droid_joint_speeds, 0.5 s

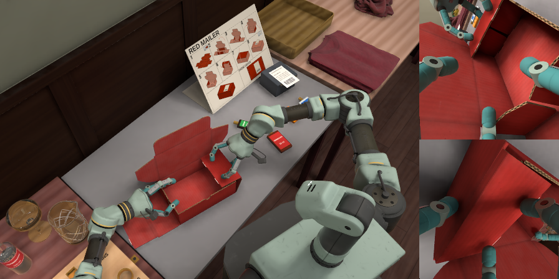R joints 83 42 -95 108 -102 56 136, 490 -69 93, 9 57 -82, -4 82 57, 73, tips 0 -45 147, 38 24 147, -38 22 147. L joints 54 54 -72 88 -45 58 128, 500 140 108, 8 -96 -25, -85 6 -52, 74, tips 0 45 147, 39 -23 147, -39 -23 147. Torso joints 328. Base. Camera -65 337 1185, 50 -32 -81, -54 -84 0

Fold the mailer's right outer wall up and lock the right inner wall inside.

[0.16, -0.47, -0.29, -0.24, -0.25, 0.43, 0.20, 0.59, 0.000, 0.012, -0.002, -0.019, -0.011, -0.004, 0.019, -0.011, -0.004, 0.00, 0.00, 0.00, 0.00, 0.00, 0.00, 0.00, 0.41, 0.000, 0.000, 0.000, 0.000, 0.000, 0.000, 0.000, 0.000, 0.000, 0.001, 0.000, 0.000, 0.000]
